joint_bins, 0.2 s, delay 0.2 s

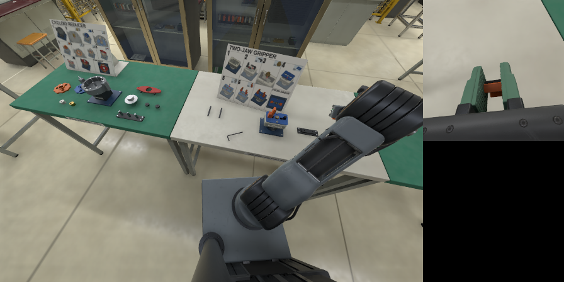R joints 56 34 98 -67 -18 -141, 453 -489 145, 67 -49 -56, -45 -87 23, 20. Torso joints 449. Base. Camera 7 163 661, 51 -3 -86, -5 -100 0

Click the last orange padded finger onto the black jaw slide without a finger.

130 123 131 88 89 129 1 128 128 128 128
